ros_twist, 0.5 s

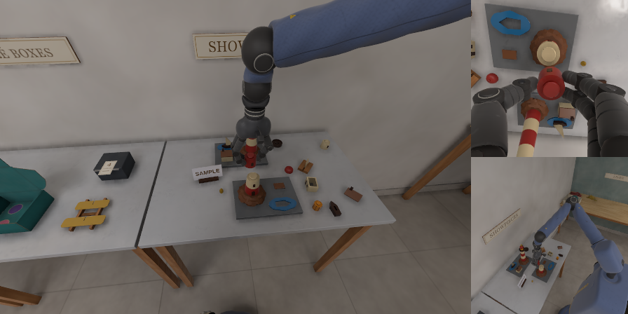R 620 -30 190, 1 0 -100, -19 98 0, 36, tips 0 -29 177, 15 29 178, -15 29 178. Base. Camera 138 0 651, 72 4 -69, 5 -100 0

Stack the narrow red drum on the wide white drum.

twist: {linear: {x: -0.020, y: -0.023, z: -0.011}, angular: {x: -0.01, y: 0.01, z: -0.29}}
gripper: {position: 0.021}
thumb: {thumb_x: 0.000, thumb_y: 0.000, thumb_z: 0.000}
index: {index_x: 0.000, index_y: 0.000, index_z: 0.000}
middle: {middle_x: 0.000, middle_y: 0.000, middle_z: 0.000}
cmd_vel: {linear: {x: 0.000, y: 0.000}, angular: {z: 0.000}}
